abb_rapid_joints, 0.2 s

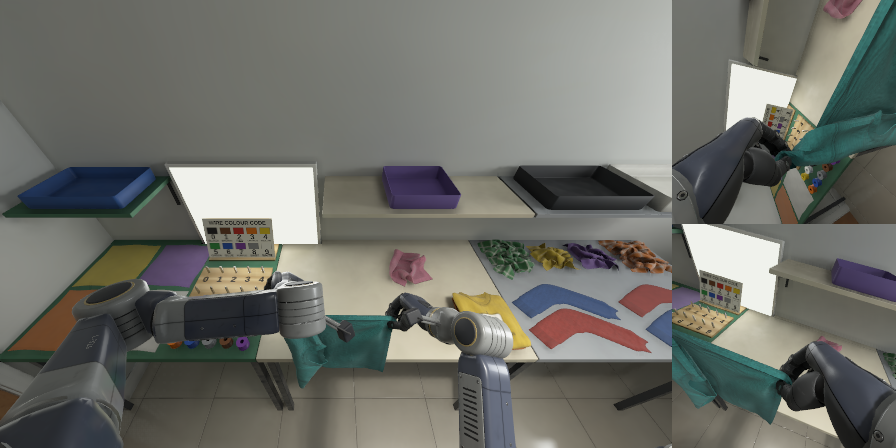R joints 68 -4 -59 119 23 -81 2, 423 -136 1084, 0 42 -91, 100 0 0, 0, tips 17 47 121, 21 59 126, 4 55 124, -13 53 122, -28 54 109. L joints 25 67 -92 116 26 -115 55, 422 133 1154, 2 55 -84, -98 16 9, 0, tips 15 -47 121, 21 -61 126, 4 -59 124, -12 -54 122, -28 -57 109. Torso joints 792. Base. Head 0 40. Camera 119 0 1663, 77 0 -64, 0 -100 0
T_ROB_R: MoveAbsJ [67.6,-4.0,-58.7,118.9,22.8,-81.5,2.3], vmax, fine, tool0;
T_ROB_R: g_MoveTo 0.0;
T_ROB_R: Set_thumb [16.7,47.0,120.8];
T_ROB_R: Set_index [21.1,59.2,125.8];
T_ROB_R: Set_middle [3.8,55.2,123.7];
T_ROB_R: Set_ring [-12.7,52.8,122.0];
T_ROB_R: Set_little [-27.9,54.2,109.4];
T_ROB_L: MoveAbsJ [25.2,67.4,-92.0,115.7,26.2,-115.5,54.6], vmax, fine, tool0;
T_ROB_L: g_MoveTo 0.0;
T_ROB_L: Set_thumb [15.4,-47.3,121.0];
T_ROB_L: Set_index [20.7,-60.7,126.0];
T_ROB_L: Set_middle [4.2,-59.0,124.1];
T_ROB_L: Set_ring [-12.4,-54.5,121.8];
T_ROB_L: Set_little [-27.6,-56.6,109.2];
Set_torso [791.6];
Set_base [0.0,0.0,0.0];
Set_head [0.1,39.9];

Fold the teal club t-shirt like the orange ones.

T_ROB_R: MoveAbsJ [67.6,-3.9,-58.7,118.9,22.8,-81.5,2.3], vmax, fine, tool0;
T_ROB_R: Set_thumb [18.7,63.6,112.6];
T_ROB_R: Set_index [20.0,42.4,119.3];
T_ROB_R: Set_middle [4.3,51.8,121.9];
T_ROB_R: Set_ring [-12.7,53.2,122.1];
T_ROB_R: Set_little [-27.9,54.1,109.4];
T_ROB_L: MoveAbsJ [24.3,69.8,-94.2,115.6,27.8,-115.3,56.6], vmax, fine, tool0;
T_ROB_L: Set_thumb [18.4,-64.4,112.4];
T_ROB_L: Set_index [19.7,-43.5,119.6];
T_ROB_L: Set_middle [4.5,-54.2,122.0];
T_ROB_L: Set_ring [-12.5,-55.3,121.8];
T_ROB_L: Set_little [-27.6,-56.5,109.3];
Set_base [0.0,-0.1,0.0];
